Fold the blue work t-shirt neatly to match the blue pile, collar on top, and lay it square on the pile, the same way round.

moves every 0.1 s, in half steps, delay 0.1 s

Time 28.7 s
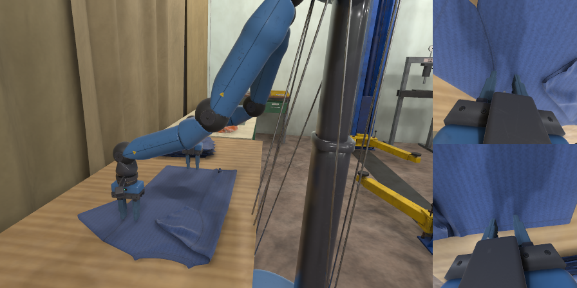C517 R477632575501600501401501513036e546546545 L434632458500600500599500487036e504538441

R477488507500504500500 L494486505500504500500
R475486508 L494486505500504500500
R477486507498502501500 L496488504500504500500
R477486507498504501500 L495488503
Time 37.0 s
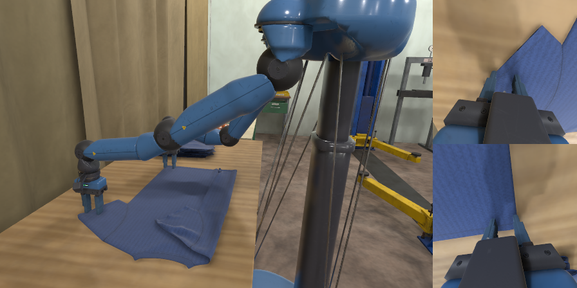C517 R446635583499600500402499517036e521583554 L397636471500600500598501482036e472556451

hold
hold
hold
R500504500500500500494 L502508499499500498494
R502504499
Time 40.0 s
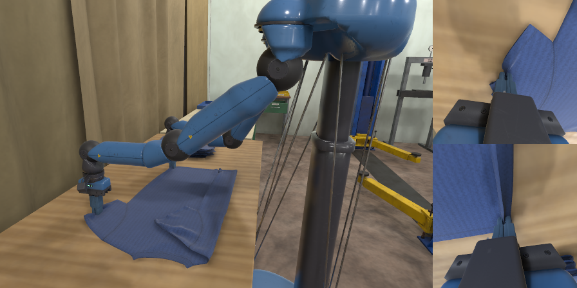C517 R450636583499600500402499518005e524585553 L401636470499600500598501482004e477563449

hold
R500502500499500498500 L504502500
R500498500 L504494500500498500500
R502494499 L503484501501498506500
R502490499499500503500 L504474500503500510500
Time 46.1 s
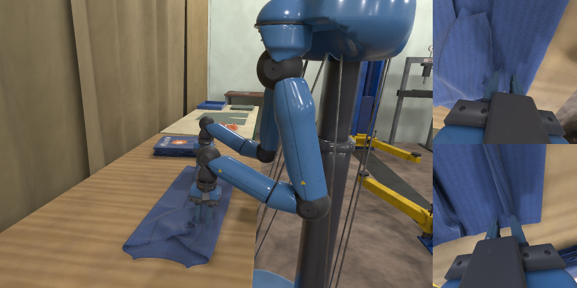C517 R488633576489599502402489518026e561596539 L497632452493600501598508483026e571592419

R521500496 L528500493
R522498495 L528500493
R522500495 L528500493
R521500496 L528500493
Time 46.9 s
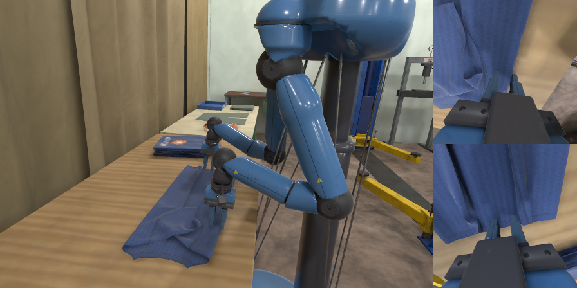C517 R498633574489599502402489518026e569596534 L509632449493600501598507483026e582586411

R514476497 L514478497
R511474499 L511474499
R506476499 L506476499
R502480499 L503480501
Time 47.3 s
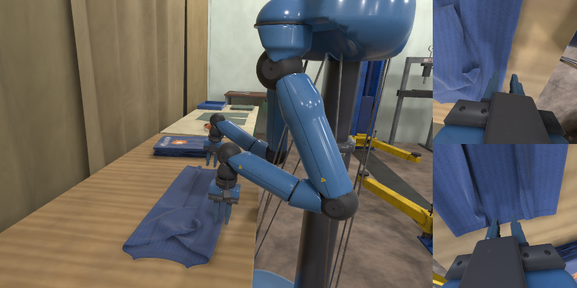C517 R500627574489599502402489518026e571596533 L512627449492600501598508483026e584584408

L500488500
R500496500
hold
hold
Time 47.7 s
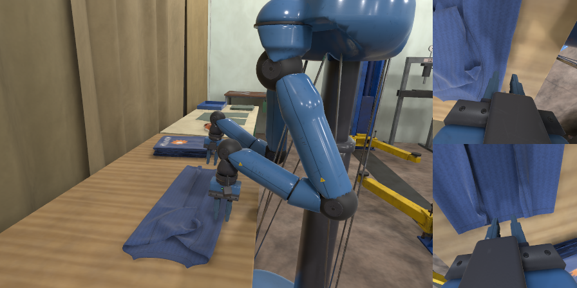C517 R501625574489599502402489518026e570596534 L512625449493600501598507483026e583585408

R492500502501498497474 L489498501499500498473
R481498503500498496500 L474494502
R468498503 L459492503
R462500504499500498500 L446492505
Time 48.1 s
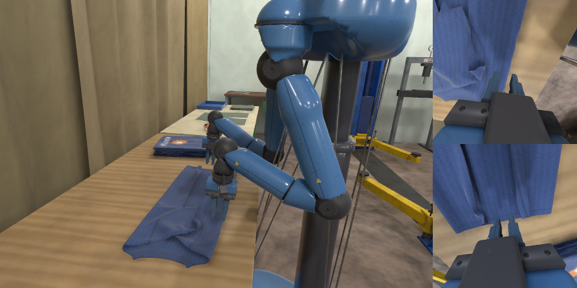C517 R498625574491600502402491517011e568596535 L509624449493600501598507483018e581587411

R460500505 L444494504
R460498505 L444496504
R459500503 L445500505500498500500
R459502503 L443502506
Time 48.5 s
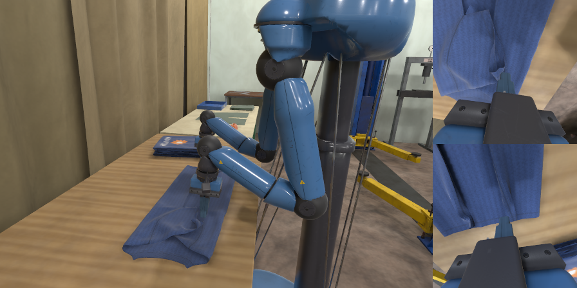C517 R489625575492600501402492517000e560596539 L496623450494600501598506483000e571592421

R458506505 L442504509
R458508505 L441508512
R464512505 L450512512
R473516505 L460514509
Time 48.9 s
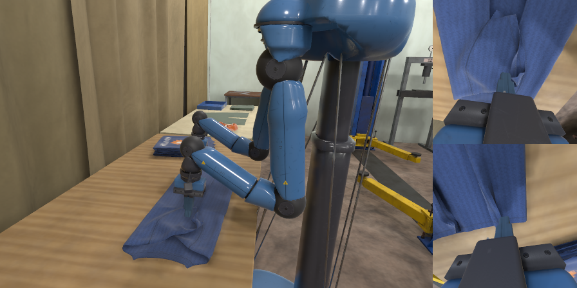C517 R480627576492600501402492517000e553595543 L483625452494600501598506484000e558595426

R483520502 L471522505
R491524500 L484530504
R496524500 L492530502
R498518501 L496524502
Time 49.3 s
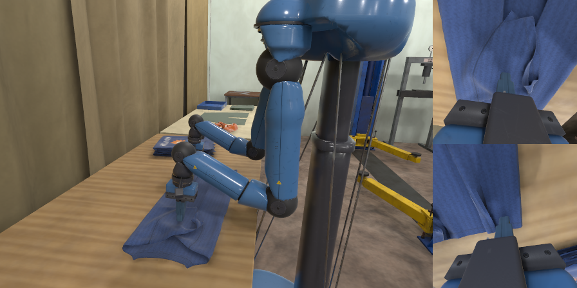C517 R476632577492600501402492517000e551595544 L478630453494600501598506484000e553596428

R503510501 L504512500
R508502498 L510502497
R514500497 L518500495
R519498497 L526500494
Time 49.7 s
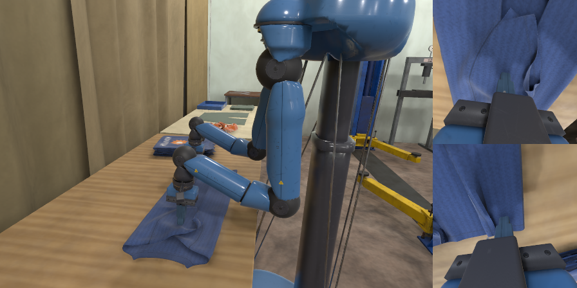C517 R477634576492600501402492517000e552595543 L479633453494600501598506484000e555596428

R521498496 L530500494
R522500495 L533500495
R525500496 L535500494
R525500496 L534498492
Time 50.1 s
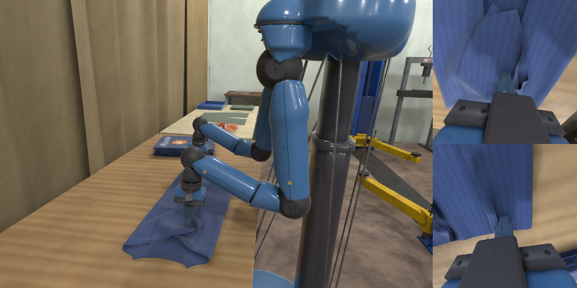C517 R482634576491600501402491517000e556596541 L486633452494600501598507483000e561595425

R525500496 L534500492
R524500495 L535500494
R524500495 L535500494
R523498497 L534500492
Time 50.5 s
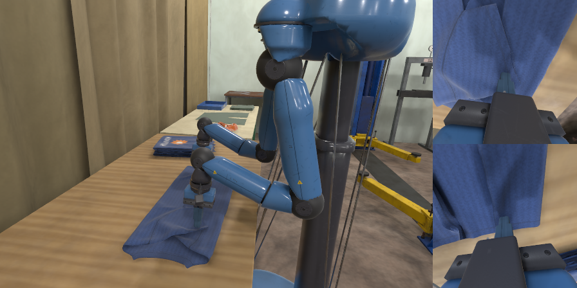C517 R487634575491600501402491517000e560596539 L494633450494600501598506484000e569593422

R525498496 L534500492
R524500495 L535498494
R524500495 L535500494
R525500496 L534500492
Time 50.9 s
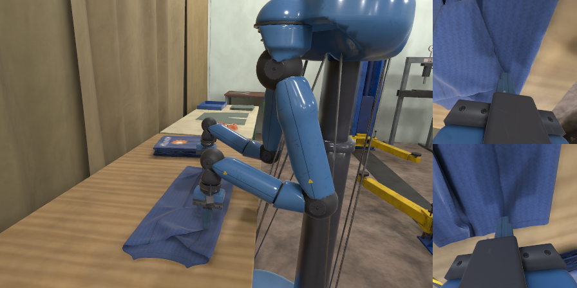C517 R493634574491600501402491517000e565596537 L501633449494600501598507484000e576590418

R521500498 L532500493
R519500497 L527500495
R514500497 L519500497
R510498497 L514498497
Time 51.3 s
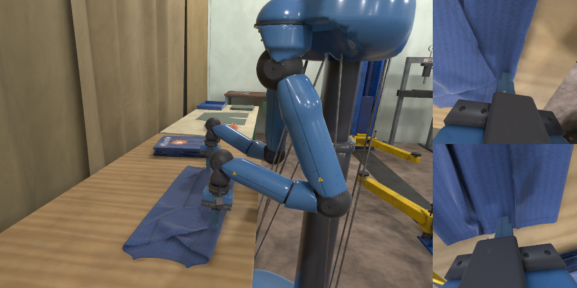C517 R497634573491600501402491517000e569596535 L508633447493600501598507484000e582586414

R508492498 L512490496
R508482498 L512482496
R507472496 L511474495
R505466493 L509468491
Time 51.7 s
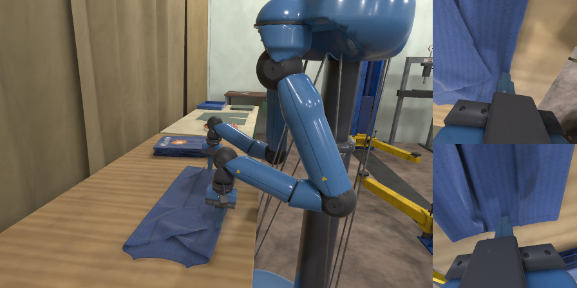C517 R499631572491600501402491517000e570596534 L510630447494600501598506484000e585585412

R504468489 L506470490
R502476490 L504478491
R499486494 L502488495
L501496497
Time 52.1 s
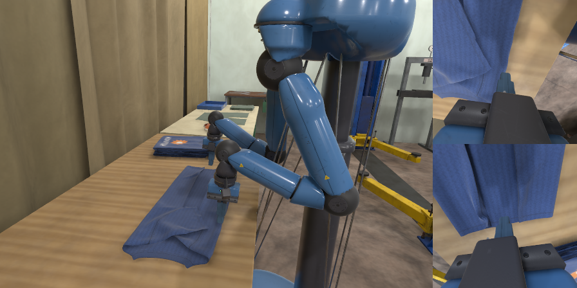C517 R500625571491600502402491517000e570596534 L511624445494600501598507484000e587584413

R500500500
hold
L500498500
R500490500e500490500 L500490500e501490502
R500474500e500474500 L500474500e501474502
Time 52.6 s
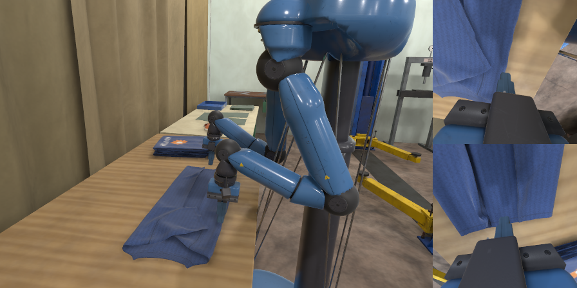C517 R500624570492600501402491517000e570596534 L512624444494600501598506484000e587584413

R500460500e500462500 L500460500e500462500
R500450500e496458502 L500450500e498460501
R500450500e496458502 L500450500e498460501
R500456500e500458500 L500456500e498460501
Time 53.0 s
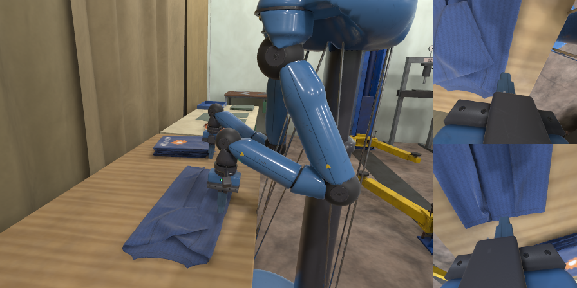C517 R500615570491600501402491517000e569589535 L511614444494600501598507484000e586577414

R500460500e500460500 L500460500e500460500
R500464500e502460499 L500464500e500460500
R500476500e505462497 L500476500e504460500
hold
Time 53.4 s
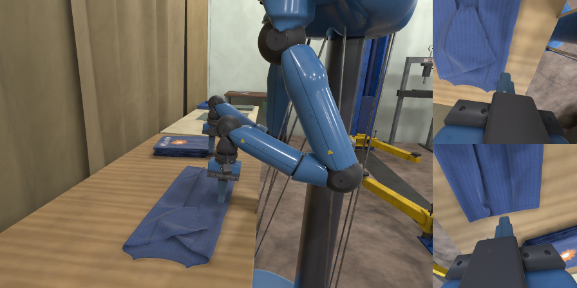C517 R499606571491600501402491517000e569580535 L511606444494600501598506484000e586568414

hold
R500498500
hold
hold
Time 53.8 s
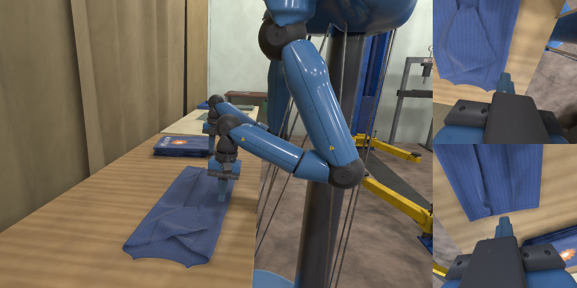C517 R500606570492600501402491517000e570577534 L512606444494600501598506484000e587565413

L499498503
L498498505500502500500 B499501502
L495500512500504500500 B498503505
L492500515 B497504509
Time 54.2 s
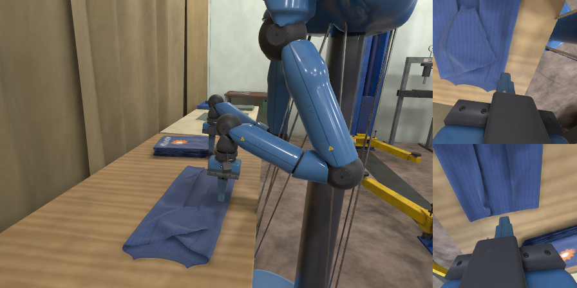C517 R499606570492600501402491516000e570577534 L511605445494600501598506483000e586566413

L489500519500504500500 B496505511
L488500526500506500500 B495506514
L486498531502506499500 B495508516
L485498535502508499500 B495509518
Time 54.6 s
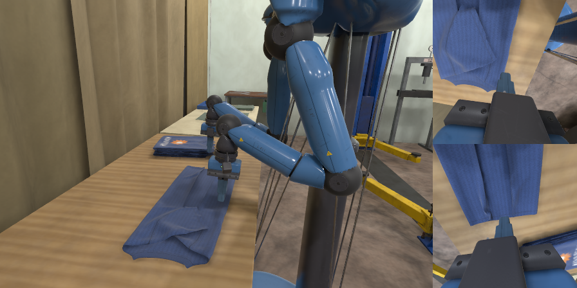C517 R497606564491600501401491513000e569577532 L512606445494600501598506483000e584568409

L482500539500508500500 B494509520
L480500539500508500500 B493510521
L480500541500508500500 B492510522
L482498543500510500500 B492510522
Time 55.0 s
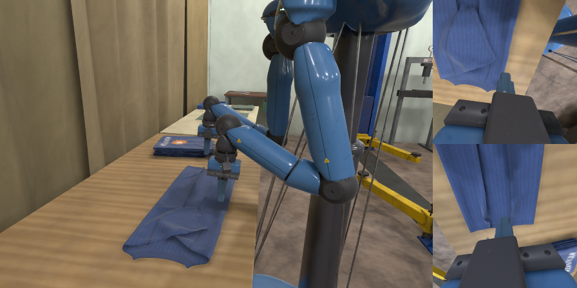C517 R494606555492600501401491507000e568577527 L511606445494600501598506483000e580572405

L482498543502510499500 B493510522
L481500543502508499500 B493510521
L482500540500508500500 B493510521
L482498537500508500500 B494509519
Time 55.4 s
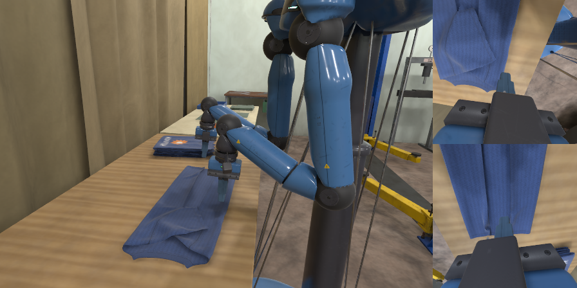C517 R492606544491600500400491500000e567577521 L512606445494600501598506483000e578575404

L484498532500506500500 B495508517
L487500528500506500500 B495507516
L490500525 B495506513
L490500519502504501500 B496505510
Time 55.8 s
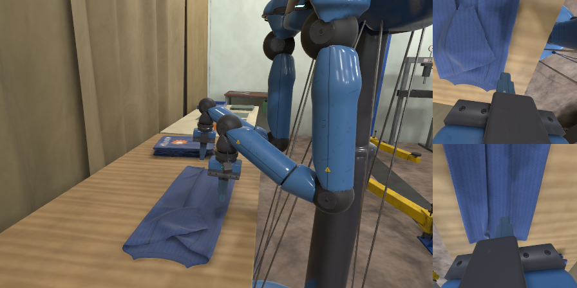C517 R491606536491600500401491495000e567577517 L512606444494600500598506483000e577576403

L493500514 B498504508
L496500509
hold
hold
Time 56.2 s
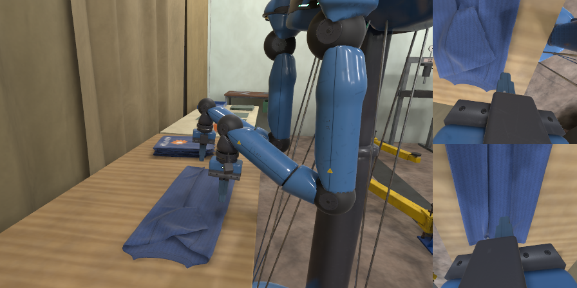C517 R490606533491600499401491493000e567577515 L512606444493600501598507484000e577577402

hold
hold
hold
hold
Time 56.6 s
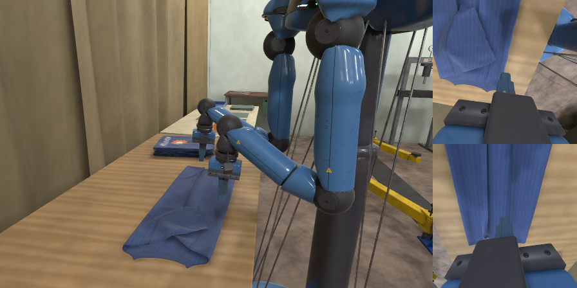C517 R490606533491600499401491493000e567577515 L512606445493600501598507484000e577577402

hold
hold
R496500491500504500540 L500500498500496500540
R492502481500508500500 L499502494500494500500
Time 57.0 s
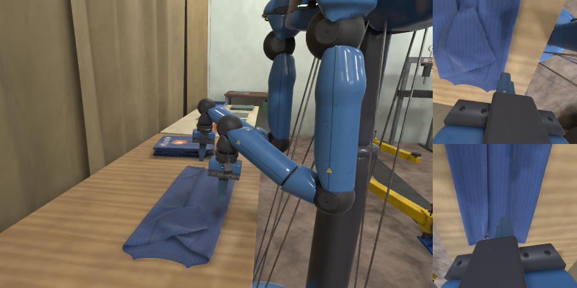C517 R490606533491600499401491493000e567577515 L512606444493600501598507484000e577577402

R486502473498512500500 L497502488500490500500
R481502463498514500500 L497504486500488500500
R475504454498518500500 L495504485500484500500
R472506447498522500500 L494506481502482498500
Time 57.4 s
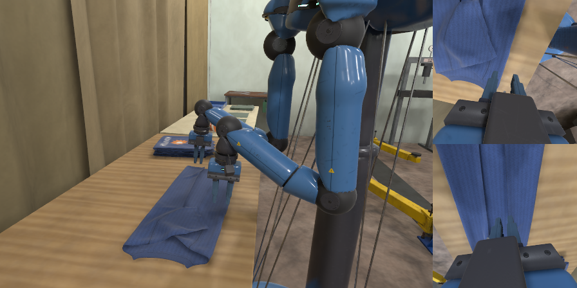C517 R487607526491600500400491503021e566577515 L511606442493600501599507492038e578577402

R468508440496524501500 L495508479502478498500
R466508434496528501500 L495508477500476500500
R465508428496530501500 L492510475500474500500
R465510426496530501500 L493510477500472500500
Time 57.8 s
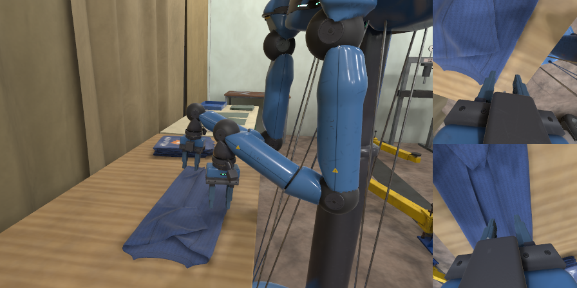C517 R479608512491600500403491523040e560578516 L510608437494600501599506509040e580577402

R465510426495532503500 L493510477500472498500
R465510428495532503500 L493510477500474498500
R466510430496532501500 L493510479502474500500
R468510429496532501500 L495512479502472500500
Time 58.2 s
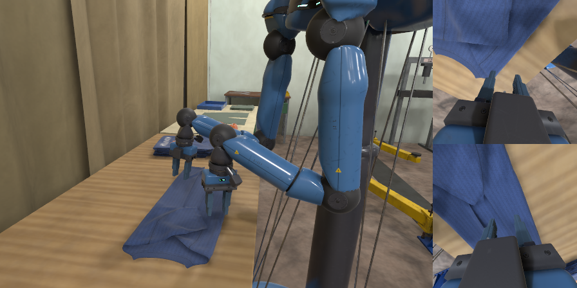C517 R471611496489599500412491546040e553577514 L508611432495600500595505530040e581576403

R468512431496530501500 L495514479500472500500
R470512433494530501500 L494514481500474498500
R470512433494532501500 L494512481500474498500
R471514435496532501500 L494512483500472500500
